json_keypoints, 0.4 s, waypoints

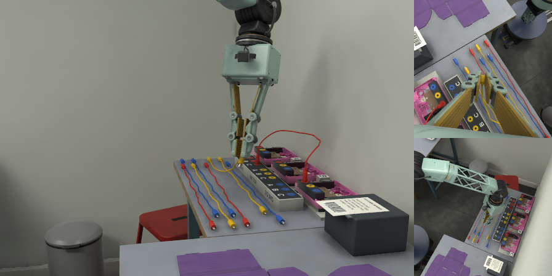R 819 302 142, -18 -25 -95, -77 64 -2, 10. Base. Camera 550 -660 385, 19 96 -21, 98 -19 0
{"arm": {"points": [840.3, 331.9, 256.6, 830.9, 292.7, 142.5, 807.6, 312.0, 141.8]}, "base": [0.0, 0.0, 0.000]}

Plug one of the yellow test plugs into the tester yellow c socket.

{"arm": {"points": [819.1, 337.4, 279.5, 833.6, 332.5, 160.0, 824.7, 350.5, 159.9]}, "base": [0.0, 0.1, 0.000]}
